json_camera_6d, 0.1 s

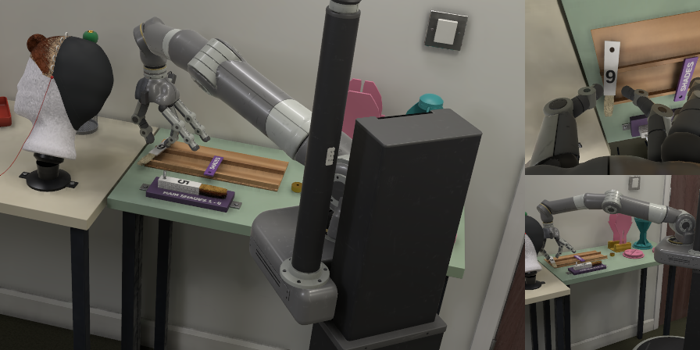R -277 -99 2161, -1 89 46, 91 19 -36, 31, tips 0 -28 176, 30 124 157, 0 26 178, -30 124 157. Base. Camera 1059, 9 -87 -49
{"arm": {"position": [-0.277, -0.099, 2.161], "rotation": [0.404, -0.416, 0.815, 0.915, 0.190, -0.356], "gripper": 0.031, "thumb": [0.000, -0.028, 0.176], "index": [0.030, 0.124, 0.157], "middle": [0.000, 0.026, 0.178], "ring": [-0.030, 0.124, 0.157]}, "base": [0.000, 0.000, 0.000]}

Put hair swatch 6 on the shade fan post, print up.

{"arm": {"position": [-0.279, -0.091, 2.166], "rotation": [0.412, -0.413, 0.812, 0.911, 0.194, -0.364], "gripper": 0.031, "thumb": [0.000, -0.028, 0.176], "index": [0.030, 0.124, 0.158], "middle": [0.000, 0.026, 0.178], "ring": [-0.030, 0.124, 0.158]}, "base": [0.000, 0.000, 0.000]}
